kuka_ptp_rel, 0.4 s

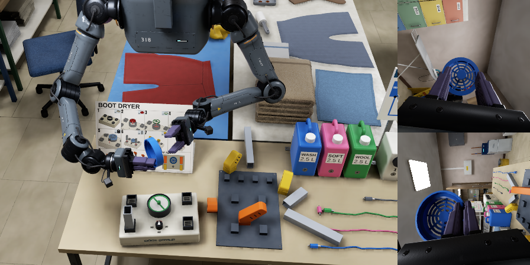R joints 28 26 -35 79 -52 36 -76, 517 -7 1219, 10 99 10, 14 9 -99, 8. L joints 9 34 -71 117 55 2 -96, 450 52 1257, 91 -33 27, -35 -23 91, 48. Torso joints 678. Base. Camera 1560 209 2383, -72 -4 -69, -6 100 0

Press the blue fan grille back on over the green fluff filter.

R: PTP_REL {A1 -0.05, A2 -0.03, A3 -0.01, A4 0.03, A5 0.03, A6 -0.02, A7 -0.01}
R: GRIP(0.4)
L: PTP_REL {A1 2.89, A2 -2.38, A3 1.23, A4 -2.77, A5 -2.61, A6 -2.04, A7 1.57}
